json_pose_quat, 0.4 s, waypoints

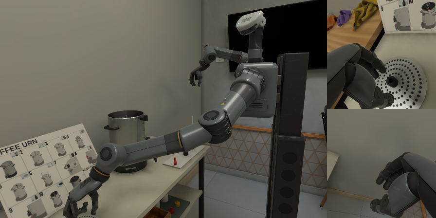R 400 -338 398, 1 -1 -100, 87 -50 1, 30, tips 16 23 124, 26 70 125, 6 70 125, -13 40 66. L 590 653 60, 0 1 -100, -73 -69 0, 42, tips 17 -18 124, 26 -76 125, 6 -76 125, -13 -40 66. Base. Camera 116 1163 539, 33 -92 -20, -94 -33 -3
{"right": {"position": [0.400, -0.338, 0.398], "rotation": [0.004, 0.865, 0.501, 0.001], "gripper": 0.030, "thumb": [0.016, 0.023, 0.124], "index": [0.026, 0.070, 0.125], "middle": [0.006, 0.070, 0.125], "ring": [-0.013, 0.040, 0.066]}, "left": {"position": [0.590, 0.653, 0.060], "rotation": [0.003, -0.918, 0.396, 0.002], "gripper": 0.042, "thumb": [0.017, -0.018, 0.124], "index": [0.026, -0.076, 0.125], "middle": [0.006, -0.076, 0.125], "ring": [-0.013, -0.040, 0.066]}, "base": [0.000, 0.000, 0.000]}

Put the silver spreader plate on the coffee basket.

{"right": {"position": [0.400, -0.338, 0.397], "gripper": 0.031, "thumb": [0.017, 0.023, 0.123], "middle": [0.006, 0.069, 0.125]}, "left": {"position": [0.600, 0.658, 0.054], "gripper": 0.043, "middle": [0.006, -0.077, 0.124], "ring": [-0.013, -0.040, 0.067]}}
